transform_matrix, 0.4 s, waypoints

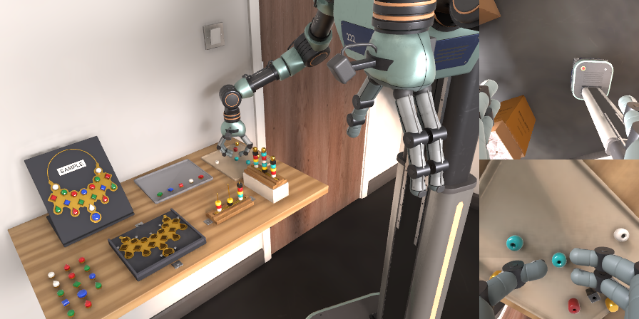R 318 -505 26, 0 0 -100, 89 -45 0, 22, tips 0 -20 130, 12 18 130, -12 19 131. L 349 384 495, 0 0 -100, 0 -100 0, 126, tips 0 75 145, 12 -74 147, -12 -74 147. Base. Camera 630 745 739, -22 -84 -49, -95 29 -8
right matrix: 0.450 0.893 -0.003 0.318 0.893 -0.450 0.001 -0.505 -0.001 -0.003 -1.000 0.026; gripper: 0.022; thumb: 0.000 -0.020 0.130; index: 0.012 0.018 0.130; middle: -0.012 0.019 0.131
left matrix: 1.000 0.000 -0.003 0.349 0.000 -1.000 0.000 0.384 -0.003 0.000 -1.000 0.495; gripper: 0.126; thumb: 0.000 0.075 0.145; index: 0.012 -0.074 0.147; middle: -0.012 -0.074 0.147
base: 0.000 0.000 0.000

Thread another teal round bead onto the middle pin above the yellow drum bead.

right matrix: 0.450 0.893 -0.002 0.317 0.893 -0.450 0.001 -0.505 0.000 -0.003 -1.000 0.004; thumb: 0.000 -0.021 0.130
left matrix: 1.000 0.000 -0.001 0.349 0.000 -1.000 0.000 0.384 -0.001 0.000 -1.000 0.496
